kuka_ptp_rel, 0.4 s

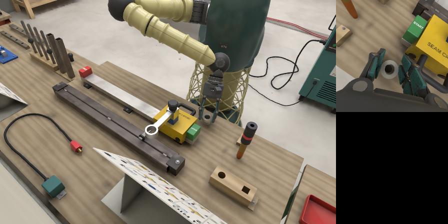R joints 110 28 69 121 64 72 98, 692 30 907, 55 3 -84, 5 -100 0, 44. Torso joints 552. Base. Camera 1385 93 1611, -66 -24 -71, -35 94 1

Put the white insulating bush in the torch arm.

PTP_REL {A1 2.65, A2 0.85, A3 1.51, A4 -0.24, A5 3.75, A6 0.49, A7 -2.34}
GRIP(33.7)
